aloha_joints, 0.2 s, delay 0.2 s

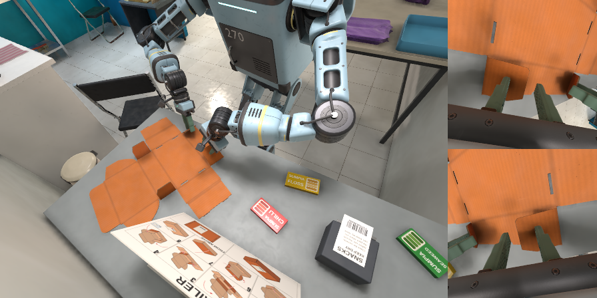R joints 77 35 -88 112 51 -61 91, 427 -49 56, 23 37 -90, -13 -91 -41, 42. L joints 77 41 -83 107 68 -58 58, 446 94 55, 11 -42 -90, -13 -90 41, 42. Torso joints 469. Base. Camera 701 539 700, -36 -48 -80, -70 70 -11
[1.341, 0.714, -1.451, 1.859, 1.196, -1.011, 1.011, 0.38, 1.352, 0.612, -1.530, 1.963, 0.891, -1.070, 1.590, 0.38, 0.469, 0.000, 0.000, 0.000]

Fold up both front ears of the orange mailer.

[1.469, 0.751, -1.480, 2.022, 1.056, -1.201, 1.172, 0.38, 1.515, 0.520, -1.535, 1.870, 1.042, -1.281, 1.547, 0.38, 0.470, 0.000, 0.000, 0.000]
